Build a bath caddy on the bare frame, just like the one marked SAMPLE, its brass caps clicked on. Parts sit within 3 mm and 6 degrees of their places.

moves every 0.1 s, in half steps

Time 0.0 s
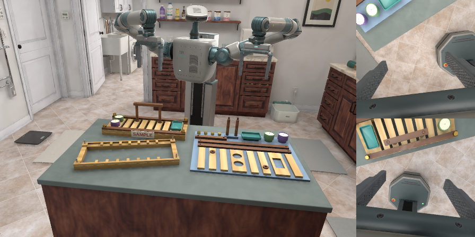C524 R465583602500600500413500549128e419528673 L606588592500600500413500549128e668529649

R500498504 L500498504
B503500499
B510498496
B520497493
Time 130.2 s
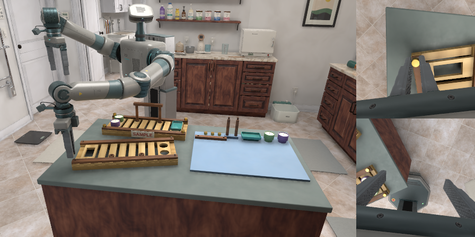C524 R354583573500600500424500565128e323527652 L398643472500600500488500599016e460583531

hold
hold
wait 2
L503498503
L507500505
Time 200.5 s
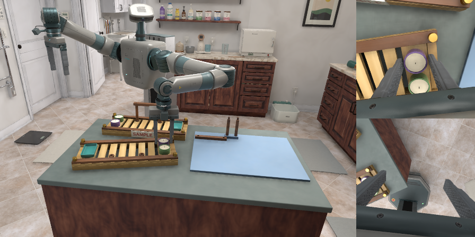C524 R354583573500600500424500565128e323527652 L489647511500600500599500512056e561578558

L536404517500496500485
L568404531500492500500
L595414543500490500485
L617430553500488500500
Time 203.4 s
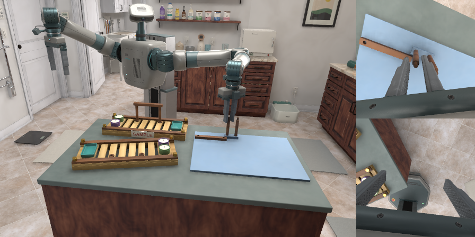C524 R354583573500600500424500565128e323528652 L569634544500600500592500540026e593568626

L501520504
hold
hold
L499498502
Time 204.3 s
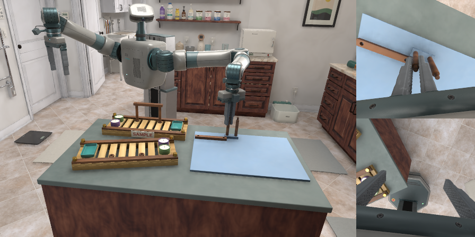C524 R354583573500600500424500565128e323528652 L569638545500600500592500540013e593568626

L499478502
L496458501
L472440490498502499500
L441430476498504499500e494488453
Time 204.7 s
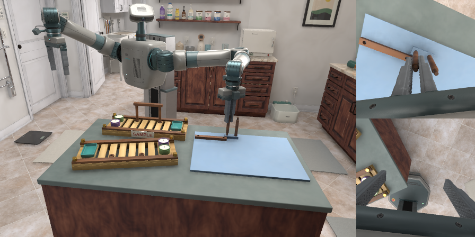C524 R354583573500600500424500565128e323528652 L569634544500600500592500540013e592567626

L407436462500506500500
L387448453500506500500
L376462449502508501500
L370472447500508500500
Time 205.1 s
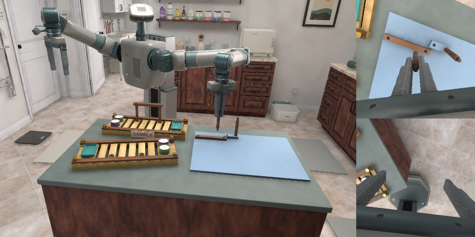C524 R354583573500600500424500565128e323528652 L553624537500600500593500537013e590565613

L368478448500508500500e466512377
L366482447499508502500
L367484445499508502500
L365488443499508502500
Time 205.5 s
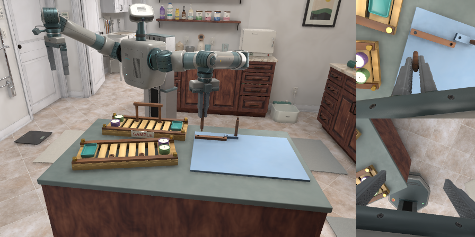C524 R354583573500600500424500565128e323527652 L534621529500600500594500533013e584567593

L365490445500508500500
L365494445500508500500
L367494445500508500500
L367496445499508502500
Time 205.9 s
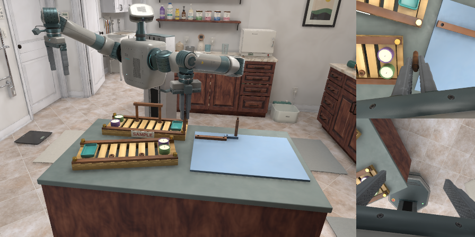C524 R354583573500600500424500565128e323527652 L513620519500600501596499529013e573571572

L367498445497508501500
L367500445497510501500
L365502445498510499500
L365502445498508499500e381532399
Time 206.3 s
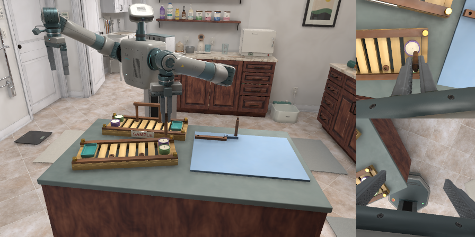C524 R354583573500600500424500565128e323527652 L489620509500600500597500523013e557577554

L365504445498508499500
L367504445498508499500
L367506445497508501500
L369510446497508501500e371506434
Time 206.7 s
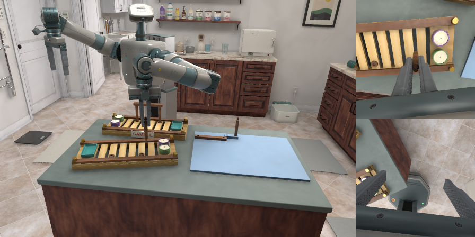C524 R354583573500600500424500565128e323527652 L471621501501600501598499520013e537581540

L367514445497508501500e370498442
L369514444497508501500
L376518449497508501500
L389524453497506501500
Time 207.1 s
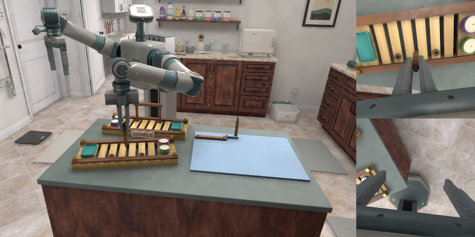C524 R354583573500600500424500565128e323528652 L447624490500600501599500515013e517581532

L415528465497506501500
L441528476
L468520488
hold
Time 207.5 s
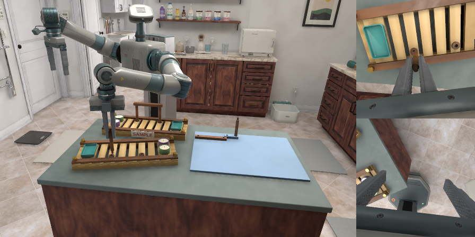C524 R354583573500600500424500565128e323528652 L435629485500600500599500512013e505583529

L496502501
hold
hold
hold
L499500504
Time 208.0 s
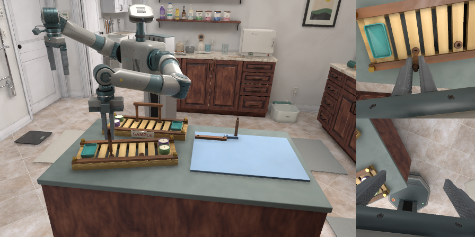C524 R354583573500600500424500565128e323528652 L435630485500600500599500512013e505583529

L499502504
L499506504
L499508504
L499510504
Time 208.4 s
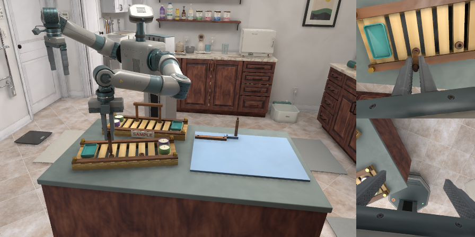C524 R354583573500600500424500565128e323528652 L434631485500600500599500512013e505584529

L501512504
L501512504
L499516502
L499512502
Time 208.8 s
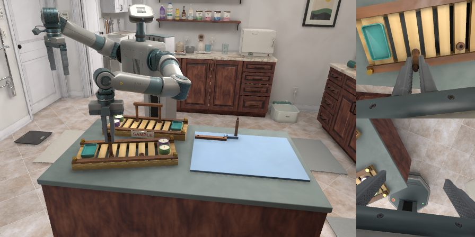C524 R354583573500600500424500565128e323528652 L435633485500600500599500512013e505585529

L499510502
hold
hold
hold
hold
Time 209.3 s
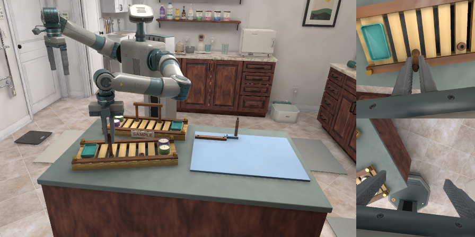C524 R354583573500600500424500565128e323528652 L434634485500600500599500512013e505586529

L501502503500500500510
L501502503500500500509
hold
hold
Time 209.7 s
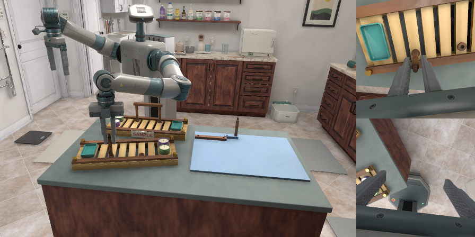C524 R354583573500600500424500565128e323528652 L435635485500600500599500512022e505586529

L501484504
L499464504
L502434505e487466495
L510406508e497440497
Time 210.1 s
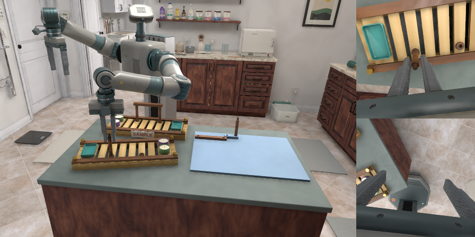C524 R354583573500600500424500565128e323528652 L435631485500600500599500512022e505584529

Re500498494 L536400517500498500500e526424505
L575418534500496500500e565438513
L609444546500494500504
L629464555500494500500
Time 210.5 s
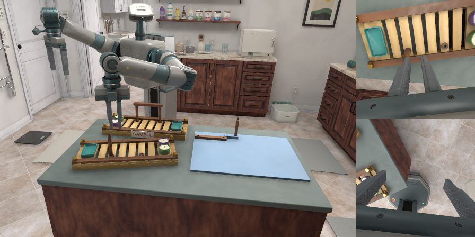C524 R354583573500600500424500565128e323526652 L444618489500600500599500514024e514574531

L636476558500492500500
L638484559503492499500
L638488559503492499500
L638490559503492499500
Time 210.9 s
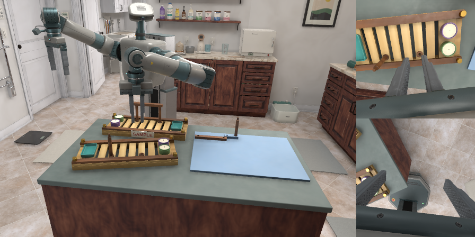C524 R354583573500600500424500565128e323526652 L465615497500600499598500518026e535574539

L640492559503492499500
L640492559503492499500
L640494559501492498500
L638496561500492500500e604506589
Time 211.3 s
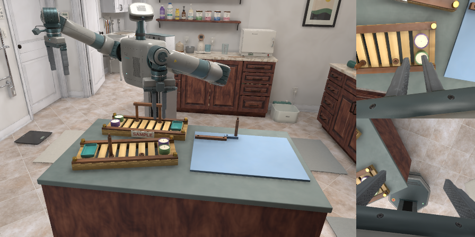C524 R354583573500600500424500565128e323526652 L488614506500600500597500522026e554574552

L638496559500492500500e599508596
L638498559502492501500e594512598
L638498559503492499500e587508602
L638502559503492499500e582502608
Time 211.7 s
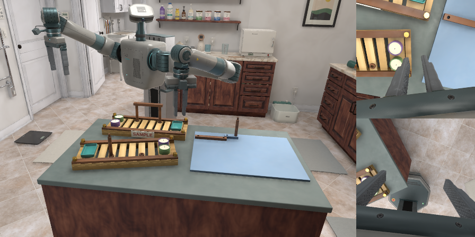C524 R354583573500600500424500566128e323527652 L507614514500600500597501526026e570575568

L638504561501492498500e577484617
L638504561500492500500e574464629
L638504561500492500500e565436636
L638502559500492500500e555434635
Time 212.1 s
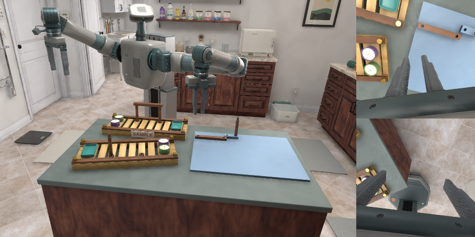C524 R354583573500600500424500565128e323527652 L532615524499600500595500531026e583571588

L639504557501492498500e543444626
L639506557499492497500e535466619
L639512557499492497500e529482613
L638514559500492500500e524494604
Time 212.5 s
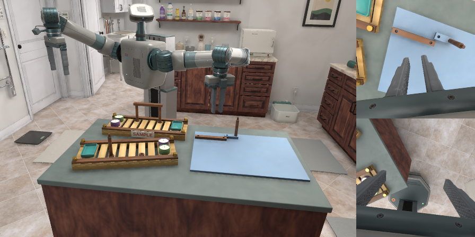C524 R354583573500600500424500566128e323527652 L551616532500600500594500534026e589564609

L633518557500492500500e519504594
L625524554500492500500e514508584
L605528545e510512565
L579532535
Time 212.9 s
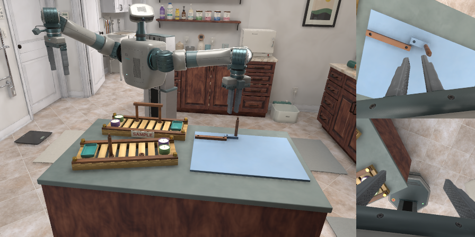C524 R354583573500600500424500565128e323527652 L574620541499600500592501539026e592565623

L548526522
L525516513
L510506508
hold
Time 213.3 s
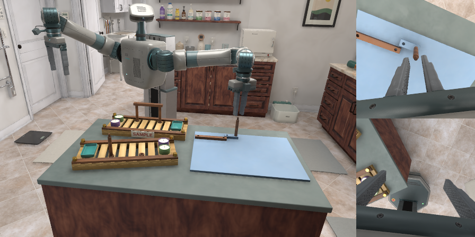C524 R354583573500600500424500565128e323527652 L580624543500600500592500539026e592566627

hold
hold
L499514502
L499530502
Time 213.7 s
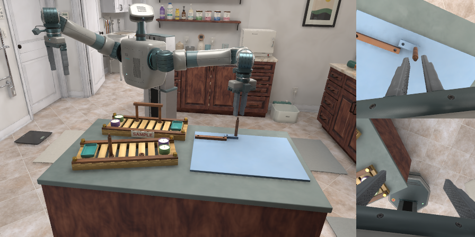C524 R354583573500600500424500565128e323527652 L580625543500600500592500539026e592566627

L497548501
L499556502
L499556502
L499548502
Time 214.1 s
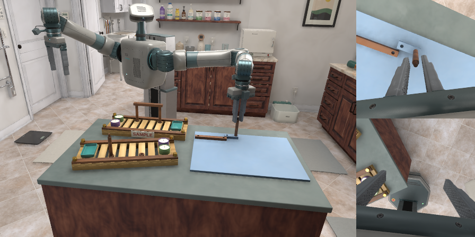C524 R354583573500600500424500565128e323527652 L580634543500600501592500539026e593568627

L499534502
L501520504
hold
hold
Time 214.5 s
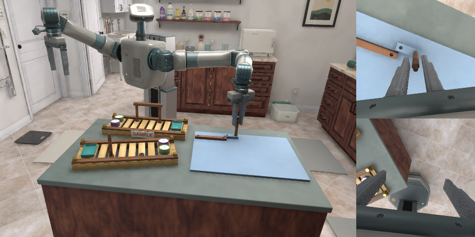C524 R354583573500600500424500565128e323527652 L580638543500600500592500539026e593570627

L499498502
L499498502500500500473
hold
hold
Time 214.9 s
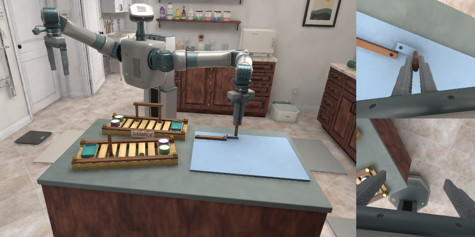C524 R354583573500600500424500565128e323527652 L580638543500600500592500539013e593570627

hold
L499494502
L499478502e499500496
L494456500e499496496
L470434489498502499500
